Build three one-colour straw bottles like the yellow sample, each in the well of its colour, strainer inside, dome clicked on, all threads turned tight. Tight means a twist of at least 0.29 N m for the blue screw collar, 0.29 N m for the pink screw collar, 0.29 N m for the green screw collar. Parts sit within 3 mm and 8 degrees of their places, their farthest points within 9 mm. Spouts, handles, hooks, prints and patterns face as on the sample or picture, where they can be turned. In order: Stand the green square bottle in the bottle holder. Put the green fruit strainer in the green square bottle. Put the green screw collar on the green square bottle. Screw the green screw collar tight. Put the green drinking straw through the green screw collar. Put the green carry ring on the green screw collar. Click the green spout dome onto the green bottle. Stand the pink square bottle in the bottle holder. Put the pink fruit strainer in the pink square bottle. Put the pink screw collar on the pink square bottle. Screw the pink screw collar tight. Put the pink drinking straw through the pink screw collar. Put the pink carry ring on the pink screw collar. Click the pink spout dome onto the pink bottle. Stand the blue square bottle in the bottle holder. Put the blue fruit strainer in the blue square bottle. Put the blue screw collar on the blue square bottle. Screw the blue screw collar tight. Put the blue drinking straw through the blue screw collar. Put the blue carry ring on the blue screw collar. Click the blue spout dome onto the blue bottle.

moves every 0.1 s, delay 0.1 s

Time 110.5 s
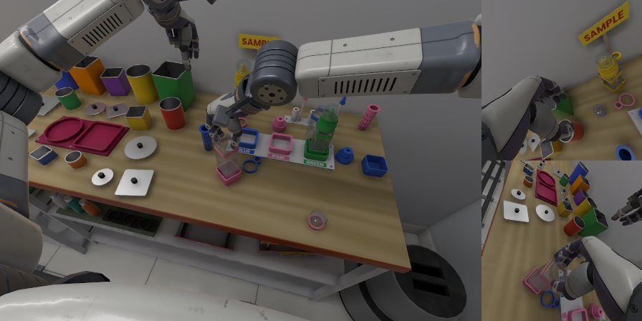C552 R491593340500600499423501564031t514523624i524568625m506569625r490543556l478541551e586524300 L466571394500600500495500400048t515485624i524422625m506421625r490460566l479461559e402551322

R500507500
hold
hold
R500500500
hold
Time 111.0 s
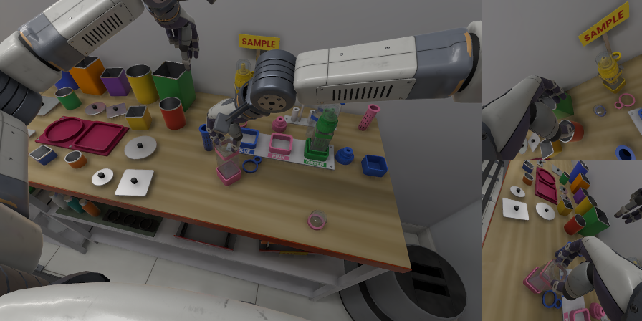C552 R491595340500600500424500565031t514523624i524568625m506569625r490543556l478541551e586525300 L466571394500600500495500400048t515485624i524422625m506421625r490460566l479461559e402551322

hold
R500507500
R500515500
R500521499
R501524500
R501521500e498508503
